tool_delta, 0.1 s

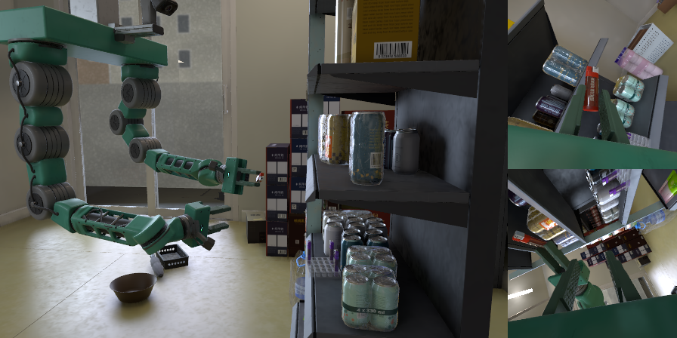R -79 294 1079, 70 1 72, -15 98 13, 44. L 13 186 1096, 66 -4 -75, -15 97 -18, 23. Base. Camera 497, 0 14 99, 100 1 0

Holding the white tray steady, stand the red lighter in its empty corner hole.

R499502510500502500500 L495547473483507513477 B500500500
